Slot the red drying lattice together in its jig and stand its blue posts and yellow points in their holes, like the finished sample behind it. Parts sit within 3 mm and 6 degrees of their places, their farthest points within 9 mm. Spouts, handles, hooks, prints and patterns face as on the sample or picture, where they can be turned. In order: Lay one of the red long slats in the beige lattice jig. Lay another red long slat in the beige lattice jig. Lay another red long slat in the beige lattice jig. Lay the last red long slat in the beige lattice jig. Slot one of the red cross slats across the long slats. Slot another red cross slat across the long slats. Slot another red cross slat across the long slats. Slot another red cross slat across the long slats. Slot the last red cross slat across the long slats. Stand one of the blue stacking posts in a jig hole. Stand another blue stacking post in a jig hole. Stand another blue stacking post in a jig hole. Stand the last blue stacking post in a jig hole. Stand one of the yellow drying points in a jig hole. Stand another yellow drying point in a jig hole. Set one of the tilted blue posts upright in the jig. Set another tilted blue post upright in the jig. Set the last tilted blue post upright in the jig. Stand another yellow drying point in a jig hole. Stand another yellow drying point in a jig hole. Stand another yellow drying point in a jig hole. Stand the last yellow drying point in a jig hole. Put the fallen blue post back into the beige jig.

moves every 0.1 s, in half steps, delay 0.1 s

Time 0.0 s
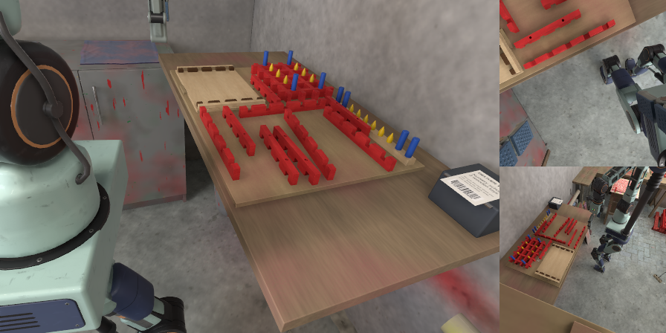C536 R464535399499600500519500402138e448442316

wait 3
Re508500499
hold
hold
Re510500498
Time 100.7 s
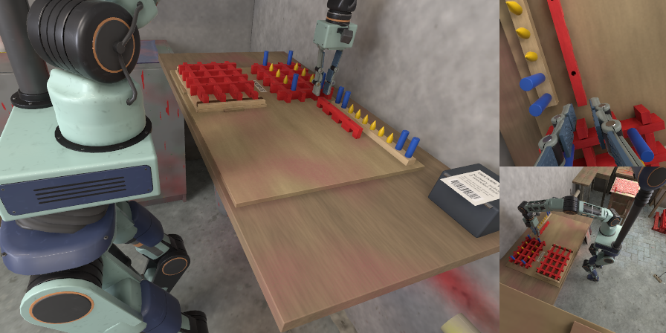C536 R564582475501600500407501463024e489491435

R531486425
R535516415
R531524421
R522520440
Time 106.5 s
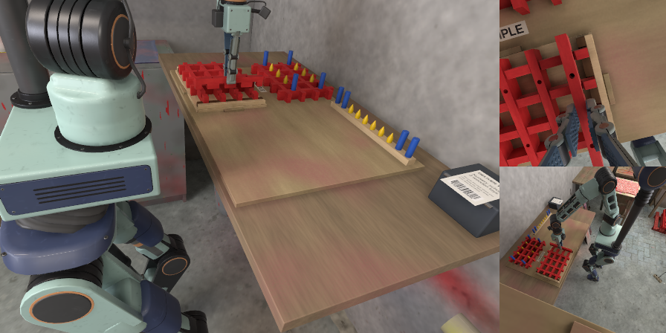C536 R494577464500600500537500407013e455452408

hold
R500500500
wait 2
R500506500500498500500
R500512500499498498500
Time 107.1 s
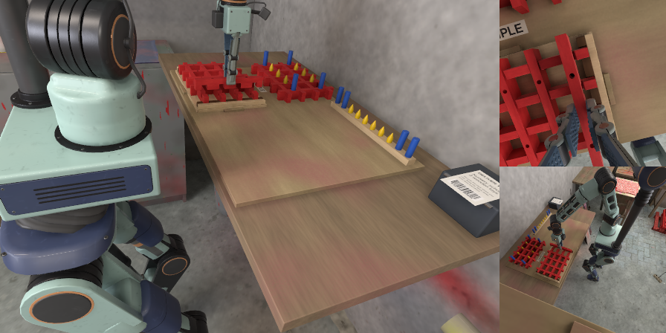C536 R494577464500600500537500407013e455452408

R502518499e493508514
R500520500
R500522500
R500524500
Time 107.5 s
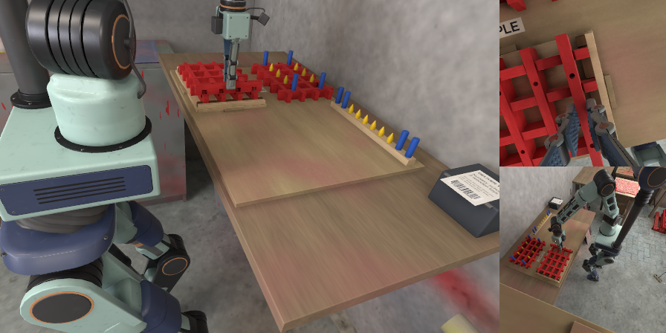C536 R494581464501600500537500407013e454454411

R500526500
R498526501
R498526501
R501526502
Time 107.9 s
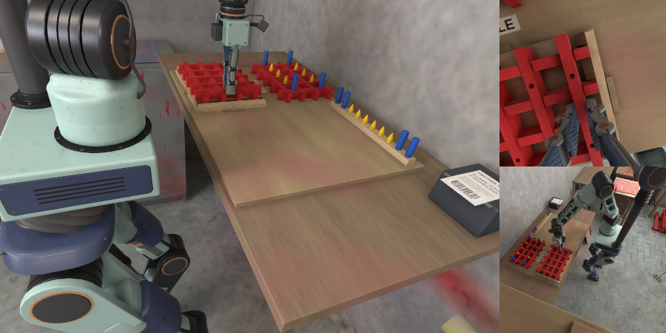C536 R494585464501600500537500407013e455455413

R501522502
R498518501
R498520501
R498518501
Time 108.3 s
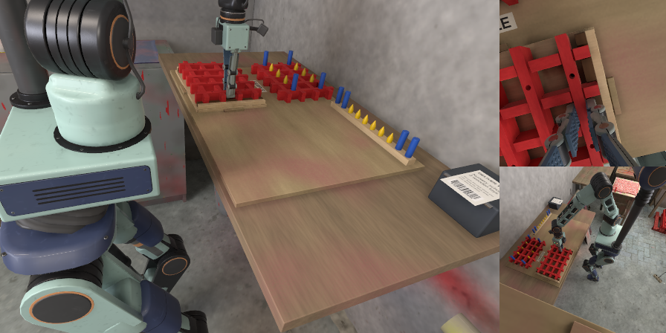C536 R494587464501600500537500407013e456456415

R498510501
R498502501
hold
hold
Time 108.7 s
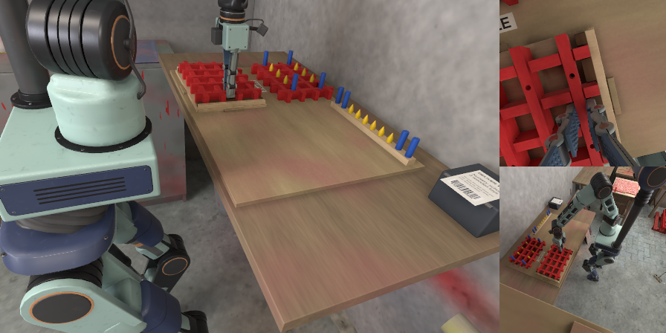C536 R494587464501600500537499407013e455456414

R500502500500500500510
R500502500500500500509
hold
hold
